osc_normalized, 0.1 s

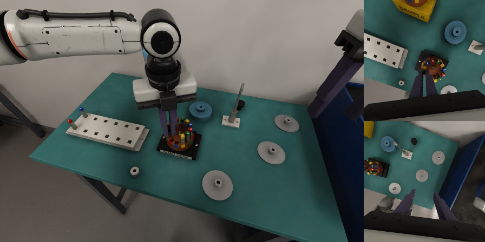R 404 -269 228, 0 0 -100, 0 -100 0, 60. L 438 66 88, 0 0 -100, 32 -95 0, 9. Base. Head 5 49. Camera 148 6 462, 66 5 -75, 8 -100 0

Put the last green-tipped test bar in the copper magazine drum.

[0.000, 0.000, 0.000, 0.000, 0.000, 0.000, 0.06, 0.000, 0.000, 0.000, 0.000, 0.000, 0.000, 0.67, 0.000, 0.000, 0.000, 0.000, 0.000]
